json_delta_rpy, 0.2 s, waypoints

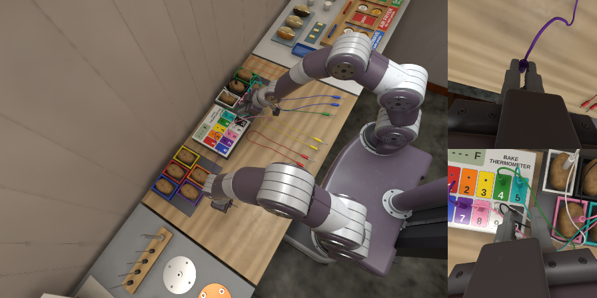R 569 -104 142, 59 10 -80, 30 -95 11, 26. L 403 267 145, -6 -1 -100, 18 -98 0, 12. Base. Camera 247 344 1017, 30 -26 -92, -83 -54 -12

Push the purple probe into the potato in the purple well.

{"right": {"position": {"x": -34.1, "y": -38.2, "z": 12.6}, "rotation": {"roll": -2.8, "pitch": 6.6, "yaw": -0.5}}, "left": {"position": {"x": 44.9, "y": 12.6, "z": 12.2}, "rotation": {"roll": 1.6, "pitch": -8.9, "yaw": 1.2}, "grip": 0.00}, "base": {"forward": 0.7, "left": 0.3, "turn_left": 0.0}}
